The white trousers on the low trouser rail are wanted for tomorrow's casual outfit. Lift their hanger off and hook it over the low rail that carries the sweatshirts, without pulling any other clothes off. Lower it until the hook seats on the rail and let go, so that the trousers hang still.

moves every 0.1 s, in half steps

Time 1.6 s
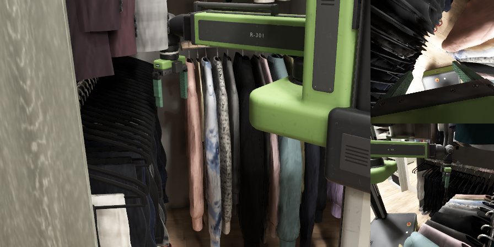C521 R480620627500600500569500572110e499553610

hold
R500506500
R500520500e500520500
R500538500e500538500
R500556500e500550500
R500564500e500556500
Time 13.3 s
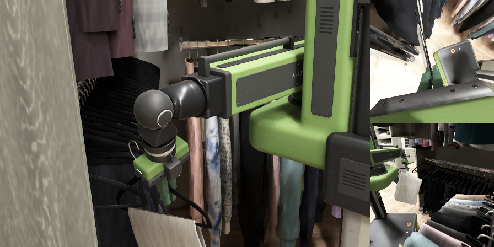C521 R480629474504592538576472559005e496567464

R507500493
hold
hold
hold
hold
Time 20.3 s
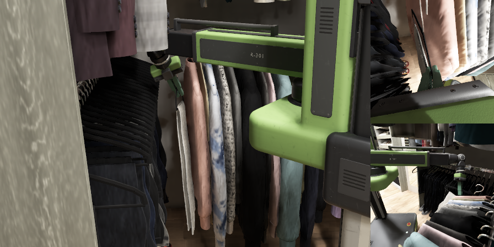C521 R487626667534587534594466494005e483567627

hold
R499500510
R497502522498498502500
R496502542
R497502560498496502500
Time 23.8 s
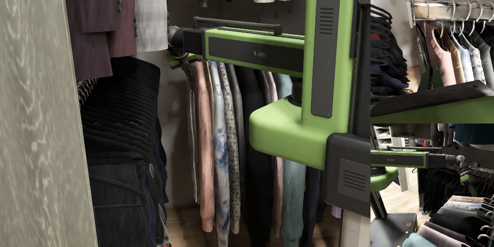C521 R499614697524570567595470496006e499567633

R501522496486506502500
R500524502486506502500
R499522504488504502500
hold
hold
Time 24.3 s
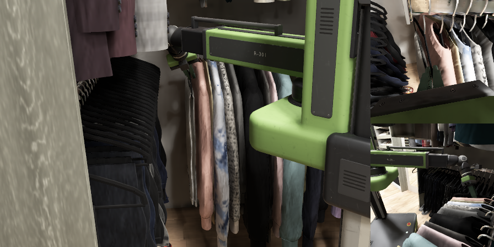C521 R500616697526574562595471494007e498567636

hold
hold
hold
hold
hold
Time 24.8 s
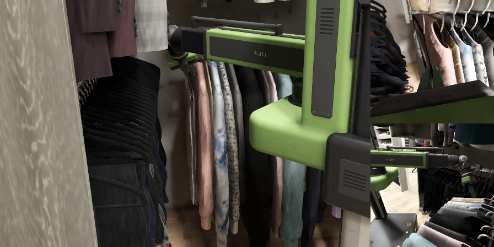C521 R499617697526574562596471494006e498567636

hold
hold
hold
R498506500496500499513
hold
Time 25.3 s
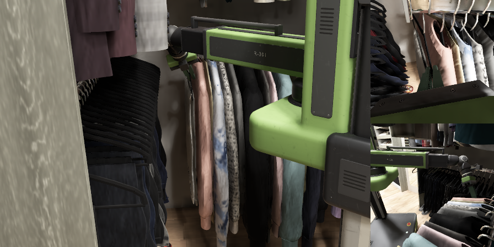C521 R499617697526574561595471494006e498567637

hold
hold
hold
R498498498502498500500
R497492493506498501500
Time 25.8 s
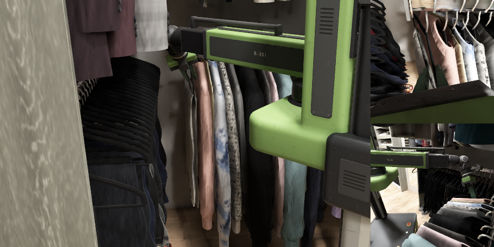C521 R499618696526575560595470495019e498567637

R494482483512498500500
R492472473518498501500
R492466460522496499500
R493462450525496497500
R483462439523500497500
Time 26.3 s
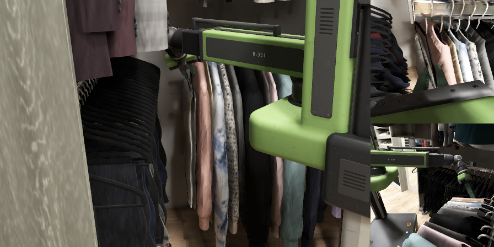C521 R498613692525569568596471494019e498567626

R468466429520504499500
R457476421512508500500
R451488416506512501500
R453496420500514500500
R458504429498512500500
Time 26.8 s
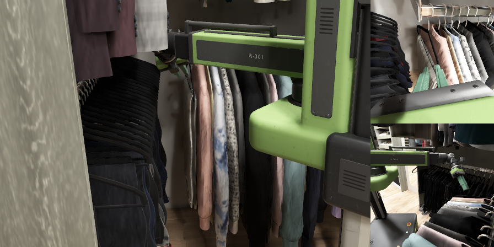C521 R490608675529561574595472486019e490567610

R466504445498510500500
R476504458498508500500
R484504473498506500500
hold
R497502493
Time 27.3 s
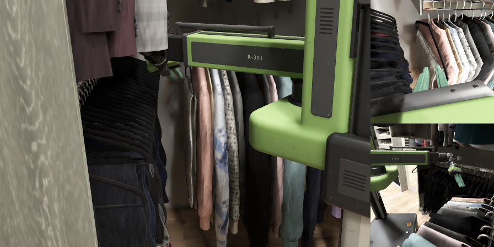C521 R485609666533562571594471481019e483567604

hold
hold
hold
hold
hold
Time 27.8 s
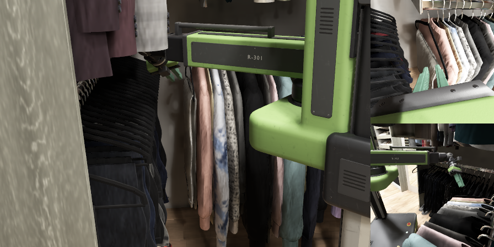C521 R485609666534562571594471481019e483567604

hold
hold
hold
hold
hold
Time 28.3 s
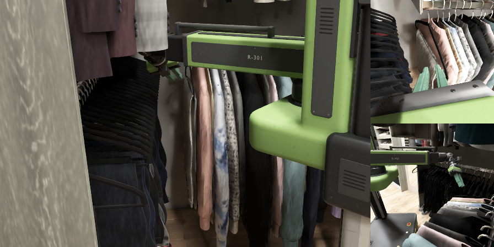C521 R485609666534562571594471481019e483567604

done
